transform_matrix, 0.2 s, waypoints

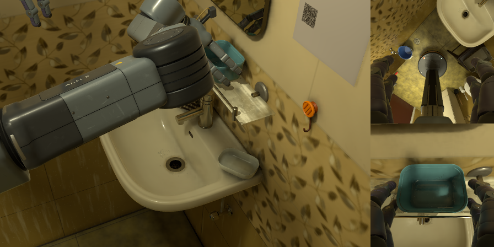R 824 -412 1178, 47 -44 -77, -70 -72 -1, 146, tips 22 -83 176, 22 83 176, -22 83 176, -22 -83 176. L 535 17 1397, 0 0 -100, 0 -100 0, 151, tips 22 88 176, 22 -88 176, -22 -88 176, -22 88 176. Camera -205 -673 1905, 70 24 -68, 34 -94 2
right matrix: 0.545 -0.695 0.469 0.824 -0.538 -0.719 -0.441 -0.412 0.644 -0.012 -0.765 1.178; gripper: 0.146; thumb: 0.022 -0.083 0.176; index: 0.022 0.083 0.176; middle: -0.022 0.083 0.176; ring: -0.022 -0.083 0.176
left matrix: 1.000 0.001 -0.001 0.535 0.001 -1.000 0.001 0.017 -0.001 -0.001 -1.000 1.397; gripper: 0.151; thumb: 0.022 0.088 0.176; index: 0.022 -0.088 0.176; middle: -0.022 -0.088 0.176; ring: -0.022 0.088 0.176

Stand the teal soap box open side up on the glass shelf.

right matrix: 0.545 -0.695 0.469 0.808 -0.538 -0.719 -0.440 -0.397 0.643 -0.013 -0.765 1.198; gripper: 0.147; middle: -0.022 0.082 0.176; ring: -0.022 -0.082 0.176
left matrix: 1.000 0.001 0.000 0.534 0.001 -1.000 0.000 0.017 0.000 0.000 -1.000 1.397
